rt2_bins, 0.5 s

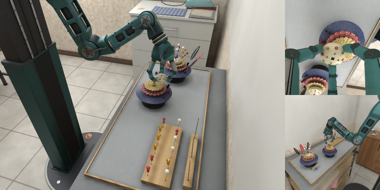R 487 64 167, 1 0 -100, -96 28 -1, 49, tips 0 -32 152, 29 17 152, -29 17 152. Base. Camera 638 -674 675, -24 74 -63, 95 30 -1

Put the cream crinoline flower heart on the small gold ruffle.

0 105 136 125 127 128 146 195 128 128 128 128 129 128 128 128 128 128 128 128
